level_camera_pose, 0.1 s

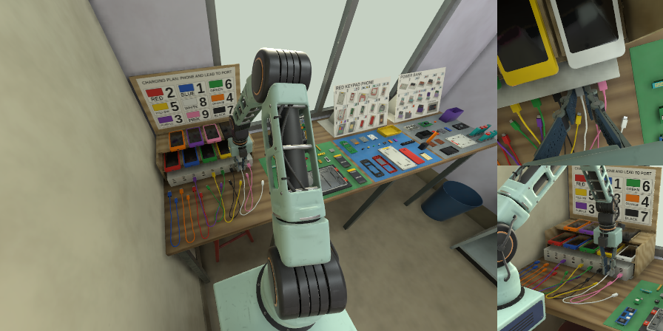R -40 665 603, -2 100 8, 95 -1 32, 18. Base. Camera 708, 0 74 68, 100 0 0
R490666401498600508595499532018 B500500500

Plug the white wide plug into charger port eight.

R490666401498600508595499532030
